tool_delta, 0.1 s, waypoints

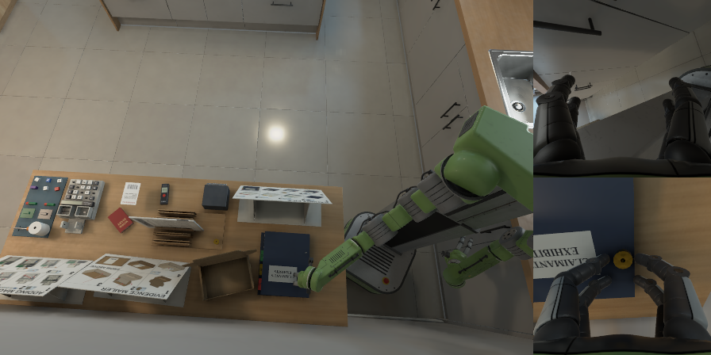R 176 1376 35, 0 100 0, 99 0 -12, 34, tips 19 -25 147, 18 25 147, -18 25 147, -18 -24 147. L 979 1500 204, 54 57 61, -33 82 -47, 126, tips 19 74 147, 18 -74 146, -18 -74 147, -18 74 147. Base. Camera 2199, 0 93 36, 100 0 0

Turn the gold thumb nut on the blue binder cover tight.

R503510500500500438499t500502500i500499500m500499500r500501500 L501500500t500500500i500500500m500500500r500500499 B501500500
